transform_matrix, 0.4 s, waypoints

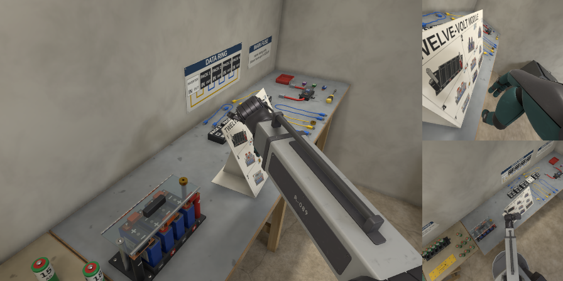R 457 -439 201, 0 -1 -100, -19 -98 1, 39, tips 15 21 122, 24 74 123, 7 74 123, -8 31 78, -18 32 71. Base. Camera 173 318 762, 46 -70 -55, -83 -55 0
matrix: 0.981 -0.192 0.001 0.457 -0.192 -0.981 -0.006 -0.439 0.002 0.005 -1.000 0.201; gripper: 0.039; thumb: 0.015 0.021 0.122; index: 0.024 0.074 0.123; middle: 0.007 0.074 0.123; ring: -0.008 0.031 0.078; little: -0.018 0.032 0.071
base: 0.000 0.000 0.000

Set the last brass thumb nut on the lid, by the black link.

matrix: 0.981 -0.194 0.000 0.457 -0.194 -0.981 -0.001 -0.440 0.000 0.001 -1.000 0.201; thumb: 0.015 0.020 0.122; index: 0.024 0.075 0.123; little: -0.018 0.033 0.070
base: 0.010 -0.091 0.000
